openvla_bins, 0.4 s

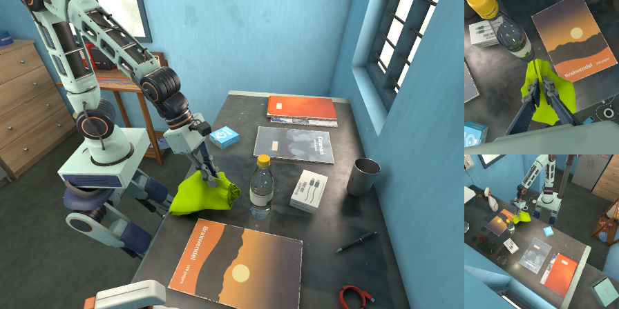R -53 68 674, 39 80 46, -42 60 -68, 9. Base. Camera 614, -3 -76 -64

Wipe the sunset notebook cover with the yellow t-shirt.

97 178 99 129 103 112 9 128 128 128
